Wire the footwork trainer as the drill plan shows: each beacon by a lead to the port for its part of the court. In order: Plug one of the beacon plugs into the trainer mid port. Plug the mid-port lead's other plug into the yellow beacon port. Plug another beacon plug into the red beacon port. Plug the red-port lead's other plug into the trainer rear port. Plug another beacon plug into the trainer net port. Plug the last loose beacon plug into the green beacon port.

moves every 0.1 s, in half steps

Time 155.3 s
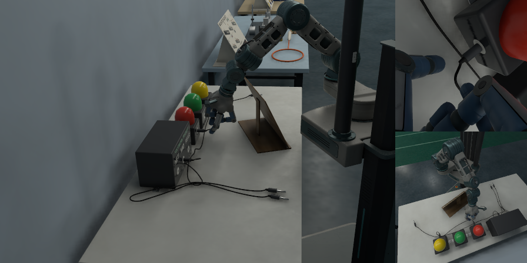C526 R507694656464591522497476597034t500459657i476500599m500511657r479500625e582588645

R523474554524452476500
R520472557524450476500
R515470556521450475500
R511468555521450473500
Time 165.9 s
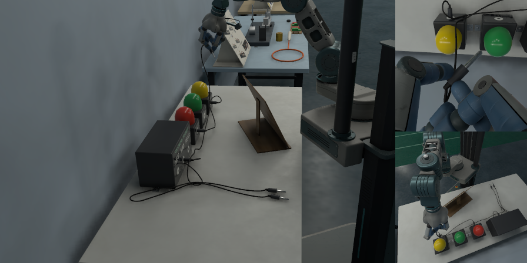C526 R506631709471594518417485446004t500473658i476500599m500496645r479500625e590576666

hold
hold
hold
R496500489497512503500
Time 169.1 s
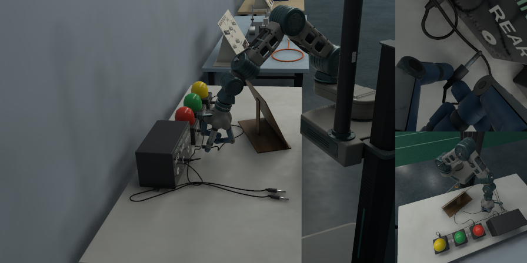C526 R501698614465594505515500599004t500473658i476500599m500496645r479500625e574589629

hold
hold
hold
hold
R500500500
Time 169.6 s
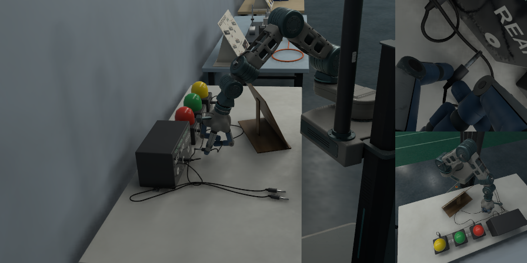C526 R501700614465593505515500599004t500473658i476500599m500496645r479500625e573590629

R492498502499502498500
R480496504498502492500
R473498506497502490500
R475500506498502492500
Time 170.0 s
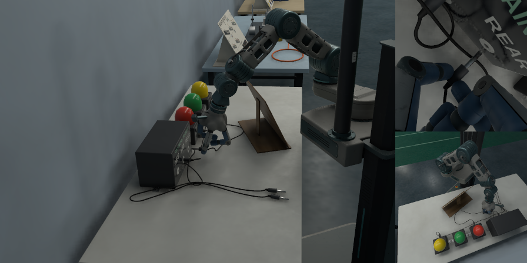C526 R497699615469595504516501599004t500473658i476500599m500496645r479500625e570591630

R480498504
R484498503
R487500504
R485498505501500502500
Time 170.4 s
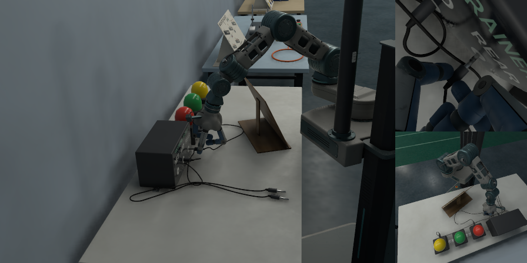C526 R494699616471595504516501599004t500473658i476500599m500496645r479500625e567593630

R487500504502500506500
R487502504503500510500
R489502504503500510500
R492500502
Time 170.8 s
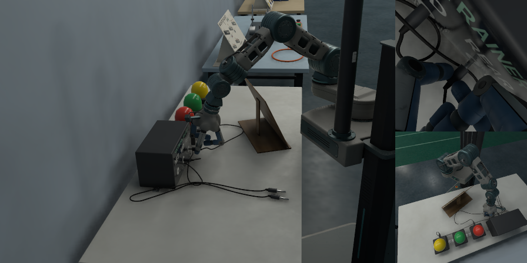C526 R492700616466594505516500599004t500473658i476500599m500496645r479500625e567594630

hold
hold
hold
Rt500497500m500513508
Rt500495500
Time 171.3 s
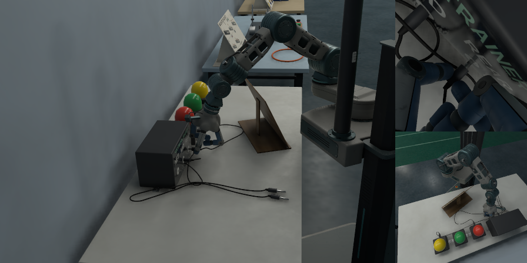C526 R491699616466594506516500599005t500473658i476500599m500497646r479500625e567594629

Rt500494500m500513508
Rm500514507
R502500499501500502500t500501500m500513506
Rt500503500m500509504
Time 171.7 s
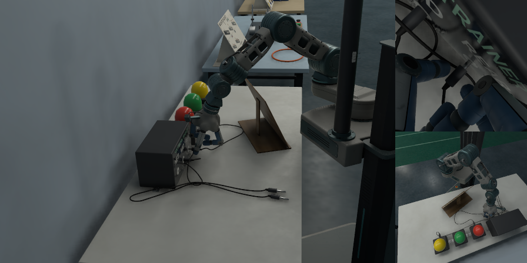C526 R491699616465594506516500599027t500468658i476500599m500514655r479500625e567593629

R500500500m500504502
Rt500502500
hold
Rt500502500
Rt500503500
Rt500503499
R502500499t500503499
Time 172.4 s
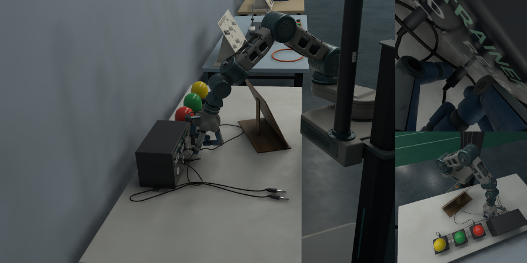C526 R491699616465593506516500599027t500472658i476500599m500518657r479500625e567594629

R509500495499500503500
R517498488498498507500t500501499
R522498485499498509500t500500499
R520498483499498509500t500498500
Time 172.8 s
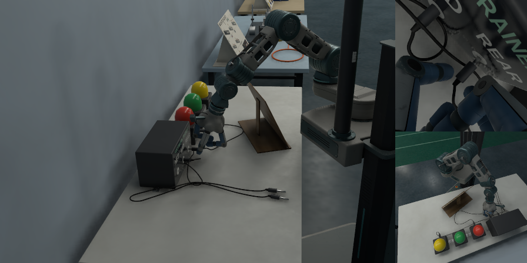C526 R494699614460592505515502599026t500473657i476500599m500518657r479500625e570592629

R513500490
R506500498501500502500
Rt500499501
hold
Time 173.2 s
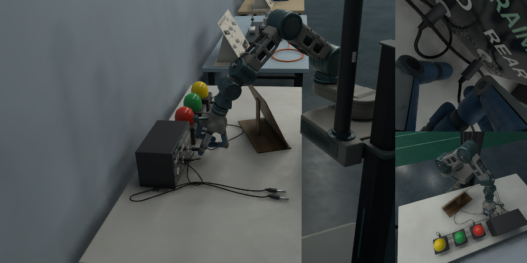C526 R495699613459591504515502599028t500472657i476500599m500518657r479500625e572591628

Rt500510501m500494500
Rt500509502m500486493
Rt500509501m500486493
Rt500513498m500486492
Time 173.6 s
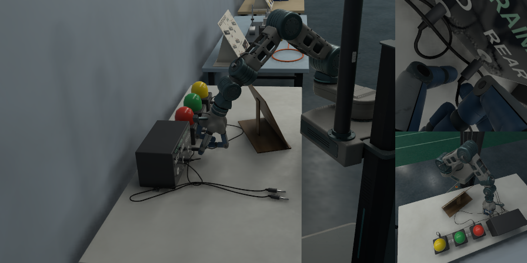C526 R495699613459591505515502599008t500481659i476500599m500508653r479500625e572591628

Rt500514497m500488493
Rt500513496m500489494
Rt500517493
Rt500520490m500488493
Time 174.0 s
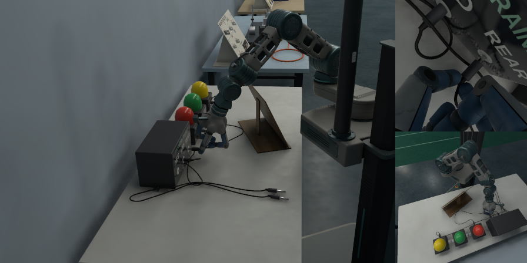C526 R495699613459591504514502599001t500488659i476500599m500507653r479500625e572591628

Rt500522487m500487491
Rt500524485m500487491
hold
Rt500523485
Rt500523484
hold
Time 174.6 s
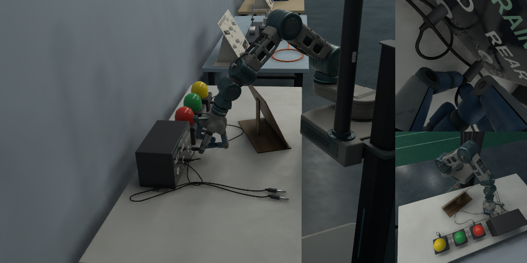C526 R495699612459591504514502599000t500490658i476500599m500509653r479500625e572592628

R495496504
R489494505
R484492509
R479492513
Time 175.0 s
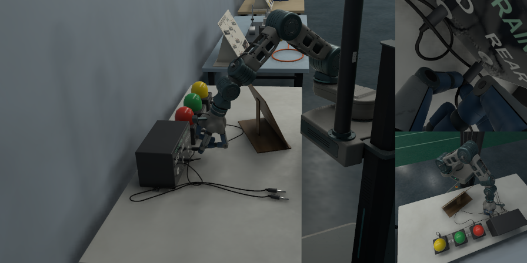C526 R495699612460592504514502599000t500490658i476500599m500509653r479500625e571592628

R474492517t500506496
R470492520t500509494
R471492513t500513492
R468488506t500520489
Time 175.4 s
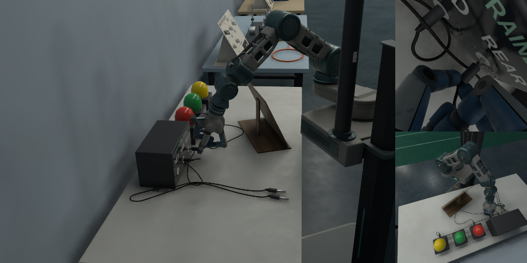C526 R494699613461592504513501599000t500487658i476500599m500507652r479500625e570592629

R466486506t500521488
R464484511
R464484518
R462486525
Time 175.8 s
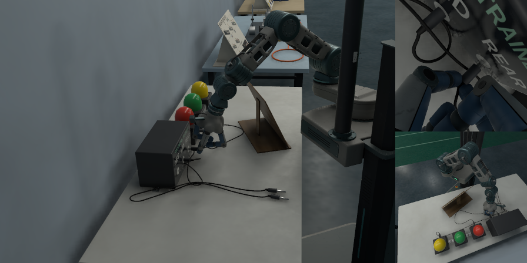C526 R494699613462592504512501599000t500489658i476500599m500508652r479500625e569593628

R463490528
R463492528
R461492523
R462492518t500509496
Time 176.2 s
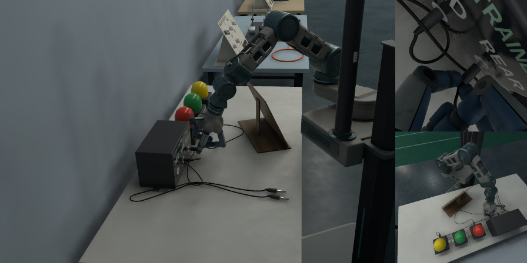C526 R492700613461592503512502599000t500489658i476500599m500508652r479500625e569593629

R467490516t500514494
R478488515t500518492
R486490509t500519490
R495494506t500522487
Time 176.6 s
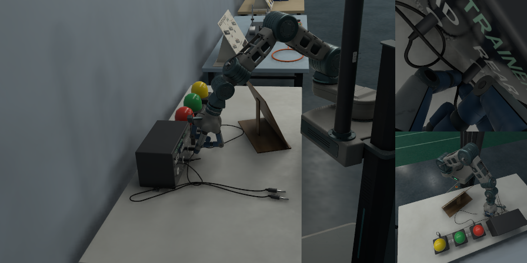C526 R491699613461592504513502599000t500489659i476500599m500508653r479500625e569593629

R501498504t500524485
R506500500
R507498502
hold
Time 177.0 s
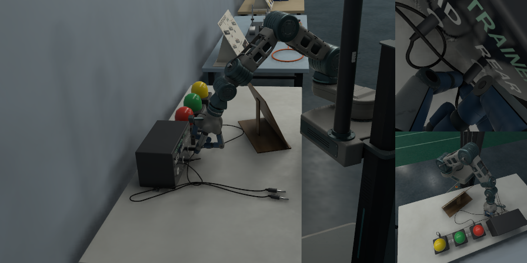C526 R491699613459591504514502599000t500490658i476500599m500509653r479500625e570593628

hold
R505498503t500491499m500507502
Rm500510503
Rt500491499m500510503
R504500501t500491498m500505502
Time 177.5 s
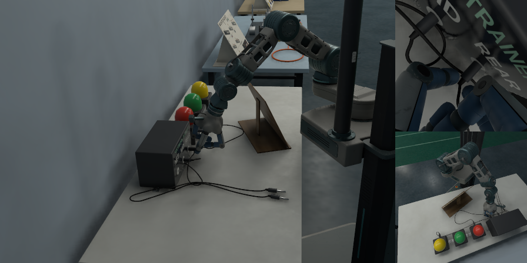C526 R492699613459591504515502599015t500482657i476500599m500517656r479500625e570593628

Rt500491498m500497501
Rt500488500m500494500
Rt500484502m500494500
Rt500485502m500497501
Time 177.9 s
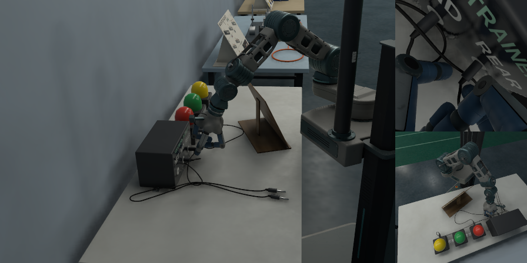C526 R492699613459591504515502599026t500469656i476500599m500513656r479500625e570593628

hold
Rm500499501
Rt500499500
hold
R503498501
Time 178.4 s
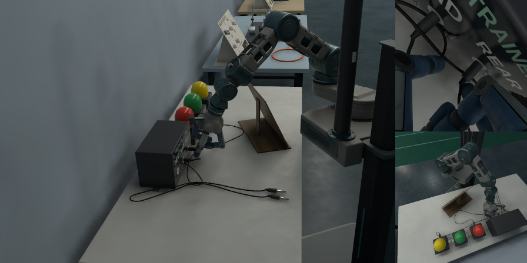C526 R492699613459591504515502599034t500459657i476500599m500512658r479500625e570593628

R514488498503492497500
R527476494506482494500
R532472490511468488500
R531474491516456483500
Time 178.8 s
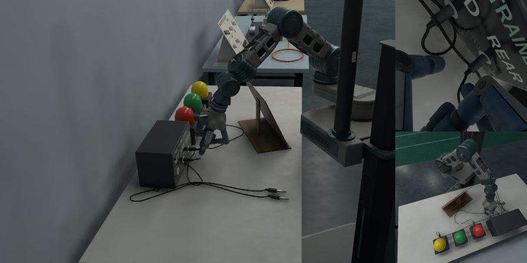C526 R497696612462593504502497600035t500459657i476500599m500513658r479500625e573589629

R523476493515450481500
R521478493514450479500
R520480496512448479500
R518480498511448480500
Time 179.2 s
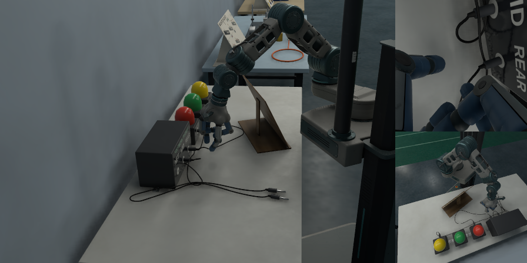C526 R502691611475597502464489593034t500459657i476500599m500512658r479500625e573586630

R517480501509448481500
R516480503509448481500
R515480508506446479500
R514480510502446480500
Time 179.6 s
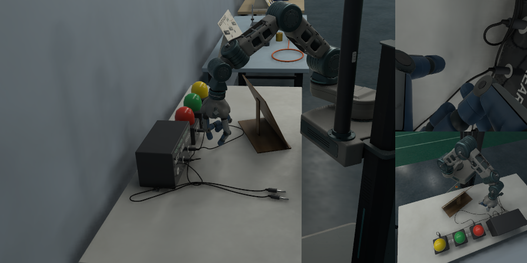C526 R506687611488599501430491571034t500459657i476500599m500512658r479500625e572585631

R514478512500446481500
R516480512500446479500
R516480510498446480500
R516482510496446480500
